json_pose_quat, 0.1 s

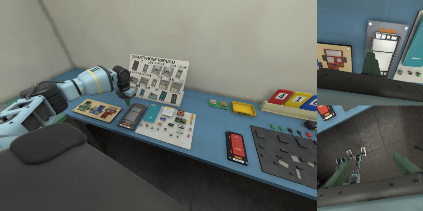R 335 -383 1142, 0 0 -100, 0 -100 0, 110. L 538 469 887, 0 0 -100, 4 -100 0, 0. Base. Head 29 43. Camera 155 41 1380, 64 35 -68, 48 -88 0
{"right": {"position": [0.335, -0.383, 1.142], "rotation": [0.002, 1.000, 0.000, 0.001], "gripper": 0.110}, "left": {"position": [0.538, 0.469, 0.887], "rotation": [0.000, -1.000, -0.018, -0.001], "gripper": 0.000}, "base": [0.000, 0.000, 0.000], "head": [0.499, 0.751]}

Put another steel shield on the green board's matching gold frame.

{"right": {"position": [0.335, -0.384, 1.141]}, "left": {"position": [0.538, 0.468, 0.888], "rotation": [0.001, -1.000, -0.018, -0.001]}, "base": [-0.001, -0.028, -0.057]}
